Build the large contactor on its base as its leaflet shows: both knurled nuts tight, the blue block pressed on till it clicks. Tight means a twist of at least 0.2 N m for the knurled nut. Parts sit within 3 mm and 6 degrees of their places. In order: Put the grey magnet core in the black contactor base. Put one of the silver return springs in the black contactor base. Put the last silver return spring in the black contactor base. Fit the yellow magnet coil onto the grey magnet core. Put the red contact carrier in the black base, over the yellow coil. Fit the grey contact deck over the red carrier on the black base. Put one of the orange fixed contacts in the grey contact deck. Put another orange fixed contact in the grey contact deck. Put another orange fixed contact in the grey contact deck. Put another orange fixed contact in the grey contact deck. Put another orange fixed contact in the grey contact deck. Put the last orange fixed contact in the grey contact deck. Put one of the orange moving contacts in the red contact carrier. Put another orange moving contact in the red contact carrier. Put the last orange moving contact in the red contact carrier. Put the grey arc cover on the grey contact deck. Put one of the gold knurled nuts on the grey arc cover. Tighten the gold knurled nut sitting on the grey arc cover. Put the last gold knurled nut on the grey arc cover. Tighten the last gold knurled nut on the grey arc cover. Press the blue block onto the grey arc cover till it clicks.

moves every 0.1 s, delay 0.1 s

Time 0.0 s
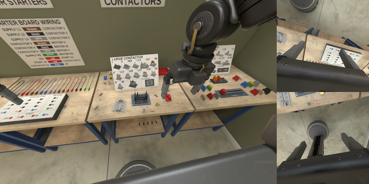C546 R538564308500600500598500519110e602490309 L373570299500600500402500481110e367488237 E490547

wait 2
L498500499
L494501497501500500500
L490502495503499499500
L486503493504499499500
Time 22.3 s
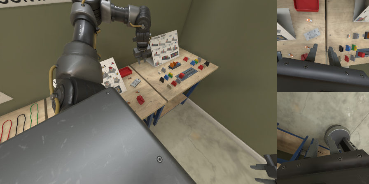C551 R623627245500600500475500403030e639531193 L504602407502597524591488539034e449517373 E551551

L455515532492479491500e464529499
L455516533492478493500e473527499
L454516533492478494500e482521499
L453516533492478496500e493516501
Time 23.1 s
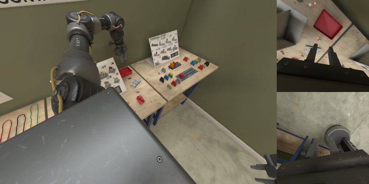C551 R623627245500600500475500403030e639531193 L461617433508600504545493589034e435536374 E551551

L447522508498481505500
L446525496500482507500
L447527487502483508500
L450529479503487508500
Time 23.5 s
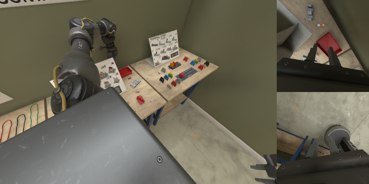C551 R623627245500600500475500403030e639531192 L442625433501600503524497597034e432540374 E551551

L453530476502491506500
L458531477499496503500
L463531480497499502500
L476529487497500501500e493512496
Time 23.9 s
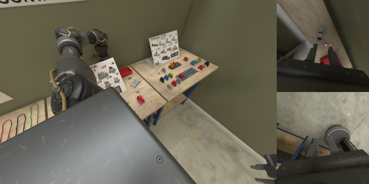C551 R623627245500600500475500403030e640531193 L424638424493600503514498599034e417548367 E551551

L490523495e502509500
L498514499e503506501
hold
hold
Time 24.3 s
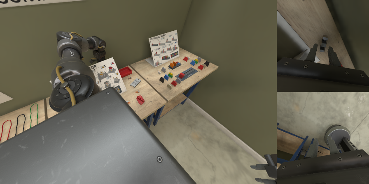C551 R623627245500600500475500403030e639531192 L419646422493600501514500599034e415551366 E551551

hold
hold
L500511501500501500500
L500522503500502500500
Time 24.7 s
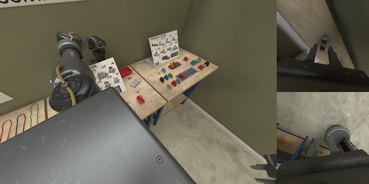C551 R623627245500600500475500403030e639531193 L419647422493600501514500599034e415552367 E551551

L500524503
L500519501
L501511500
hold
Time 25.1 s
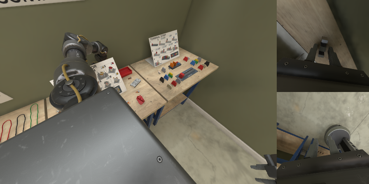C551 R623627245500600500475500403030e639531192 L419656422493600501515500599034e419554368 E551551

hold
hold
hold
L500500500500500500478
hold
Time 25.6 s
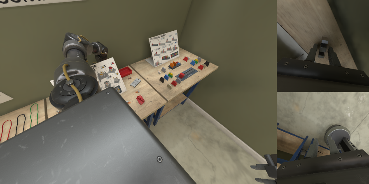C551 R623627245500600500475500403030e639531193 L419656423493600501515500599034e419554368 E551551

hold
hold
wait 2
L500492500
L500480500
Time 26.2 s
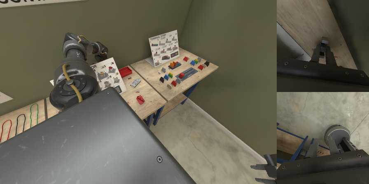C551 R623627245500600500475500403030e639531193 L419656423493600501515500599018e419554368 E551551

L504470501500500499500
L511465503501499497500
L522464507501497495500
L533462512500496493500
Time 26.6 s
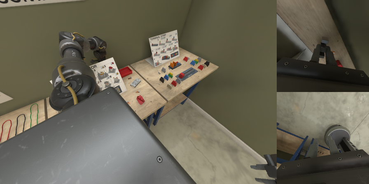C551 R623626245500600500475500403030e640531193 L422643424496600502514498599018e416551367 E551551

L542462515499497492500
L546463516497500490500
L548465514495502489500
L549468511493504489500e561487521
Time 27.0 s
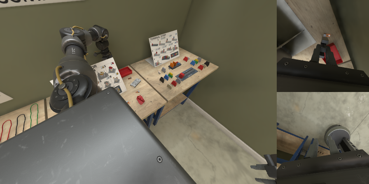C551 R623626245500600500475500403030e639531193 L439628430509600500512499599018e428546372 E551551

L551470505493505490500e558484517
L552472498495506492500e536481508
L550477487497504495500e502482499
L546481477500502497500e474485492
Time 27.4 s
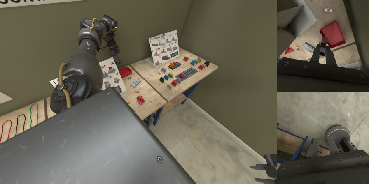C551 R623627245500600500475500403030e639531192 L457618432520598491518506598018e443541377 E551551

L542485470503501499500
L542487465505500500500
L541489463505499502500
L540491460505498503500
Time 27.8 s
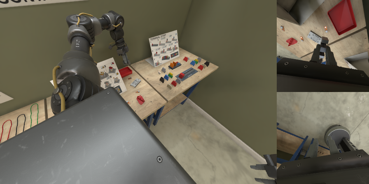C551 R623627245500600500475500403030e640531193 L476612421521597493520502598018e432538373 E551551

L539492458504499504500
L536492457503499504500e507488501
L535493456502499504500e516483503
L535494455501500505500e523479504
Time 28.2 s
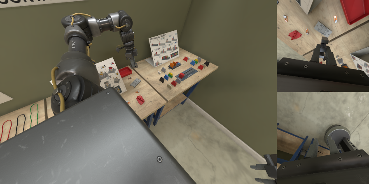C551 R623627245500600500475500403030e639531193 L494608402515599500518497598018e432534373 E551551

L535495454500500505500e532479505
L536495455500500505500e537477504
L537497456500500505500
L538498456500500504500
